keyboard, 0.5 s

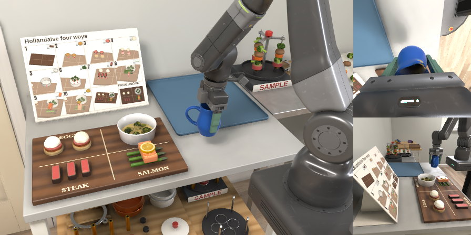R 115 587 871, -7 100 -2, 30 0 -96, 75. Base. Camera 696, 1 55 83, 100 -3 0

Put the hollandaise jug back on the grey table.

> d43 f59 s5 e1 x10
